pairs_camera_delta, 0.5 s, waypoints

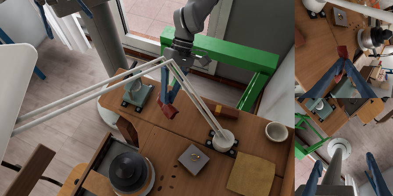R -247 -236 722, 12 47 87, -84 52 -17, 124. L 64 5 737, -23 92 31, -80 1 -60, 2. Camera 731, -11 -48 -87

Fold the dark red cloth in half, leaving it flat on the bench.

R: position x=+0 y=+0 z=+0 | L: position x=+0 y=+1 z=+0 rotation rx=+0.2 ry=+0.4 rz=-0.3 grip=-2
